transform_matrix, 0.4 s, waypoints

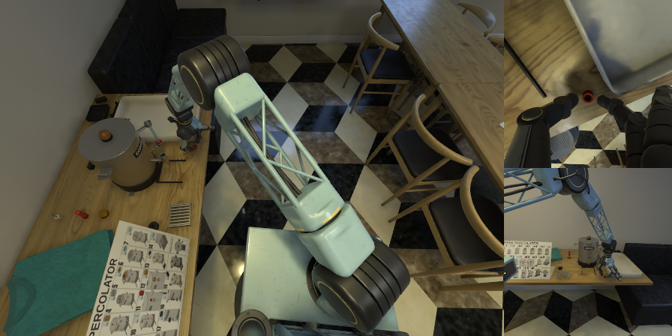R 641 553 33, 4 3 -100, 91 -41 2, 33, tips 0 -29 176, 30 119 162, 0 27 178, -30 125 157. Base. Camera 7 210 926, 50 4 -86, 8 -100 0
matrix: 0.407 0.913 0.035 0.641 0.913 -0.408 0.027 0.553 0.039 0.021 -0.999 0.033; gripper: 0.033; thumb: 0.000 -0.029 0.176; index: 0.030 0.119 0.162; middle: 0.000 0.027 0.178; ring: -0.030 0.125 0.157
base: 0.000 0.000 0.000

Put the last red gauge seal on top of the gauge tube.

matrix: 0.407 0.913 0.037 0.642 0.912 -0.408 0.028 0.553 0.041 0.022 -0.999 0.022; gripper: 0.016; thumb: 0.000 -0.021 0.173; index: 0.030 0.122 0.159; middle: 0.000 0.014 0.175; ring: -0.030 0.120 0.162
